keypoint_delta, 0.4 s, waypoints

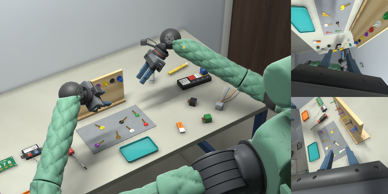R -48 1226 1649, -60 73 -32, -29 17 94, 40. L -184 1168 1447, 47 61 64, -48 -43 77, 44. Camera 2188, -2 63 78, 100 2 0

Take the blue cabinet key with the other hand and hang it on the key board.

R507492493500500500500501499 L500500501
